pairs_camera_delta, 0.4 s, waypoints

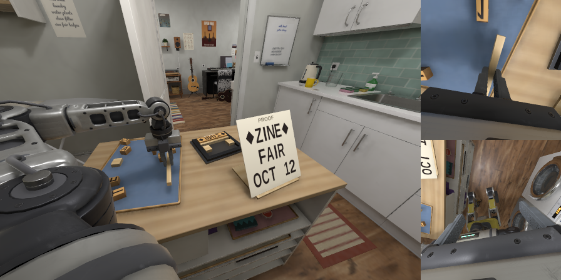R 299 -3 -26, 0 85 52, 71 37 -60, 110. L -159 84 530, 0 86 52, 97 -14 22, 13. Base. Head 45 32. Camera 414, 0 -85 -52

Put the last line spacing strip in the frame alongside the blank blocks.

R: position x=+0 y=+0 z=+0 | L: position x=+92 y=-40 z=+54 rotation rx=-1.2 ry=+26.4 rz=+16.5 grip=-5 | base forward=+0 left=+0 turn_left=+0.0 | head pan=-0.1 tilt=+0.0
